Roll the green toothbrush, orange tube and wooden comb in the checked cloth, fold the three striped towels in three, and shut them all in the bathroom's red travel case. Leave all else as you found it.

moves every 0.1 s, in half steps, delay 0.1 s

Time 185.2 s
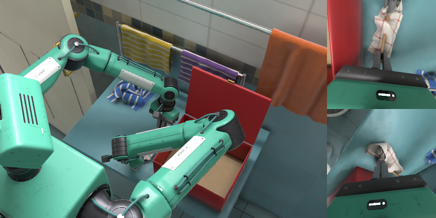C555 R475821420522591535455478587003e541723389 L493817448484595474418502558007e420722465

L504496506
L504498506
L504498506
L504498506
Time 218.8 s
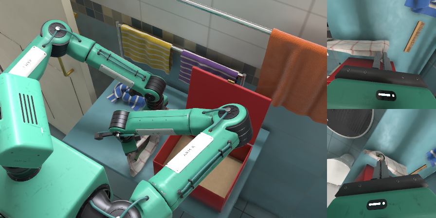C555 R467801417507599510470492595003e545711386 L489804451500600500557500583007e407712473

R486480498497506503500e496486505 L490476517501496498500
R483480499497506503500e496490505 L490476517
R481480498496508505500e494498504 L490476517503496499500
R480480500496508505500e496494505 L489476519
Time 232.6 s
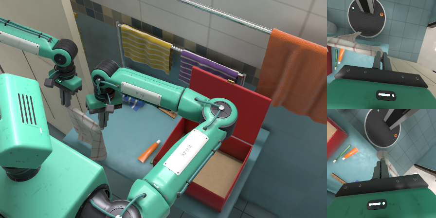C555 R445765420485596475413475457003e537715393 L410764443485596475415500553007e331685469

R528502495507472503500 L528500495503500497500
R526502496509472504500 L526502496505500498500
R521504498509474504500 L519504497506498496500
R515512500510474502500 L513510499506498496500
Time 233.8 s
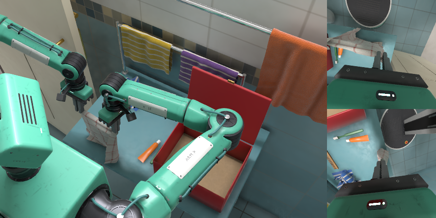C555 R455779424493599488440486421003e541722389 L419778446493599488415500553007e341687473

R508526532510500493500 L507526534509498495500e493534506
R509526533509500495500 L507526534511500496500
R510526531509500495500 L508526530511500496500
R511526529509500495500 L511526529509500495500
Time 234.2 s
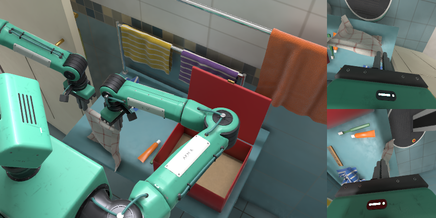C555 R456785432497600494439494421003e539724390 L421785454497600495415500553007e339694474

R510526526509502495500 L512528527507500494500
R510528526508502497500 L510528526506500496500
R510528526506502496500 L510528526506500496500
R513528525506502496500 L512526527506500496500
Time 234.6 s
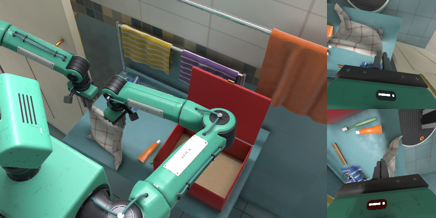C555 R458792439500600500439500421003e538726391 L423791461500600500415500552007e340697475

R513528525506502496500 L511526525506500496500
R512524523505502498500 L512524523506500496500e500534504
R511520520505502498500 L511520520506500496500
R507514514503502497500 L507516514
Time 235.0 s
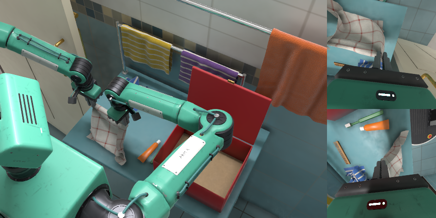C555 R461798445503600504438505422003e536728392 L425797467503600504415500552007e341702476

R505510509503502499500 L505508509503500499500
R504504502 L504504502
hold
hold
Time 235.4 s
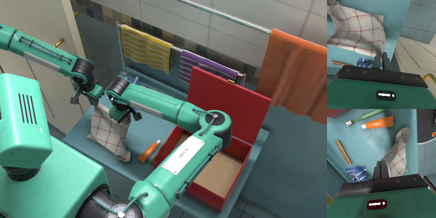C555 R462801447503600505437506423003e536730392 L427800470504600506415500552007e342705477

hold
hold
hold
L502496496
hold
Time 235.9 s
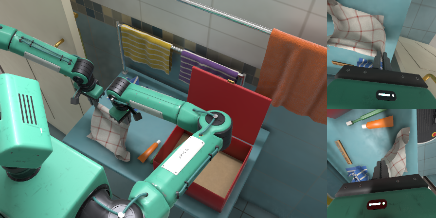C555 R462801447503600506437506423003e536729392 L427800469504600506415500552007e342705477

L502498496
hold
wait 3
R498486495 L498486495
R496472489 L494472489499500502500
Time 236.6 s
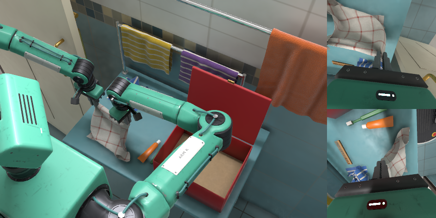C555 R462801447503600505437506423003e536729392 L427800469504600506415500552006e342705477

R492460483497500501500 L490458482497500503500
R491452481495500502500 L489450482496500505500
R489448480494500504500 L488448479496500505500
R488450477494500504500 L488450477494500504500
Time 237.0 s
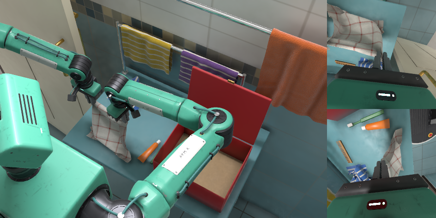C555 R460793445503600504437504423003e536726393 L425792467502600504415500552007e339701476

R487452475494500504500 L487452475493500506500e492474494
R486454472494500504500 L486452474493500506500
R486456472493502506500 L484456473493500506500
R485460471491502505500 L483458470491500505500
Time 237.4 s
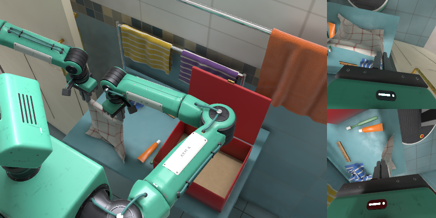C555 R457783440500600499437499423003e537721392 L422782462499600499415500552007e336696474

R483458470491500505500 L485458471491500505500
R482458468491500505500 L484458468490500507500
R483458466489500506500 L483456466490500508500
R482458461488498508500 L482456463490500508500
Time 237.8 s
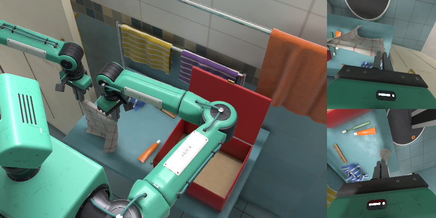C555 R454774434496600493436492424003e537718393 L418773456495600492415500552007e333693472

R481460460488500508500 L480460462488500508500
R479466460488500508500 L479464460488500508500e492486494
R478474457488500508500 L477474459487500509500e497490497
R477482454486500507500 L476482456487500509500e499494497
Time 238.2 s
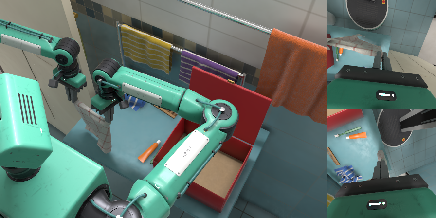C555 R449766426490598484437481425003e537717393 L414764448490598484415500552007e330691470

R476492452485500509500 L475492449485500509500
R474502446484500510500e501518498 L474502446485500509500
R476512447485500509500 L475510449487500509500
R479516453488500508500 L479516453490500508500
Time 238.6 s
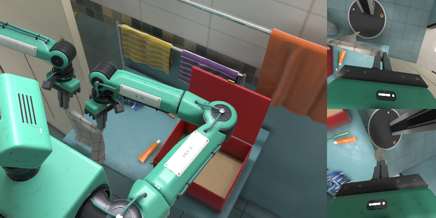C555 R443764416484595474438470427003e537719393 L408763438484595474415500553007e329691470

R486528467 L487528466493500506500
R496542480 L496540480
R501542492 L500542491e511514509
R504536500 L503536499501500498500e510510507
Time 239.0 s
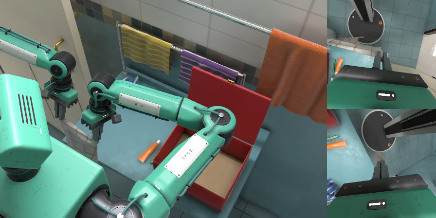C555 R440770409481593469440464429003e537725392 L405769431480593469415499552007e330694471

R511522514503500497500 L510520516506500496500
R521508531510500493500 L521508531510500493500
R528502545514500493500 L530502546512500492500
R533502552515500491500 L533502554515500491500
